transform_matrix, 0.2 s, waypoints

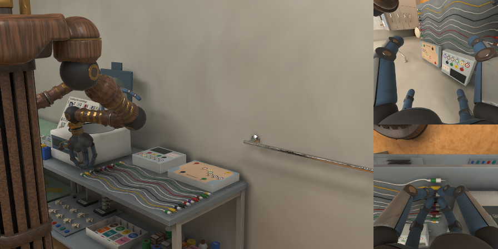R 432 327 56, 17 0 -99, 70 70 12, 20, tips 0 -20 179, 20 0 179, 0 20 179, -19 0 179. L 628 257 321, 9 -74 -67, -69 44 -57, 195, tips 0 110 179, 110 0 179, 0 -110 179, -110 0 179. Base. Camera -650 -1413 755, 71 66 -24, 68 -73 -1
right matrix: -0.689 0.704 0.170 0.432 0.714 0.700 -0.002 0.327 -0.121 0.120 -0.985 0.056; gripper: 0.020; thumb: 0.000 -0.020 0.179; index: 0.020 0.000 0.179; middle: 0.000 0.020 0.179; ring: -0.019 0.000 0.179
left matrix: -0.720 -0.689 0.086 0.628 -0.512 0.444 -0.735 0.257 0.468 -0.573 -0.673 0.321; gripper: 0.195; thumb: 0.000 0.110 0.179; index: 0.110 0.000 0.179; middle: 0.000 -0.110 0.179; ring: -0.110 0.000 0.179
base: 0.000 0.000 0.000

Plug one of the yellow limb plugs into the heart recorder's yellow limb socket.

right matrix: -0.669 0.724 0.170 0.433 0.734 0.679 -0.003 0.326 -0.117 0.122 -0.986 0.053; middle: 0.000 0.019 0.180; ring: -0.020 0.000 0.179
